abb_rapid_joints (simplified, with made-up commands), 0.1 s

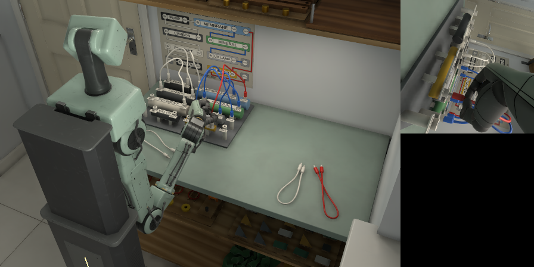R joints 10 -2 129 29 -55 -95, 639 -27 128, 85 -37 -37, 44 89 12, 0, tips 23 46 129, 25 63 131, 8 54 75, -14 52 67. Torso joints 557. Base. Camera -666 -654 1249, 67 36 -65, 44 -90 -4
MoveAbsJ [10.1,-1.9,128.7,29.4,-54.8,-94.9], v10, fine, tool0;
g_MoveTo 0.0;
Set_thumb [22.9,46.4,128.8];
Set_index [25.3,62.6,130.8];
Set_middle [7.9,54.4,75.1];
Set_ring [-14.1,52.2,66.9];
Set_torso [556.8];
Set_base [0.0,0.0,0.0];

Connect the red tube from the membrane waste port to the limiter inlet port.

MoveAbsJ [10.6,-0.1,129.1,29.1,-60.0,-91.5], v80, fine, tool0;
Set_thumb [25.9,69.4,113.8];
Set_index [30.3,40.1,114.8];
Set_middle [7.9,54.4,74.8];
Set_ring [-14.1,52.2,67.0];
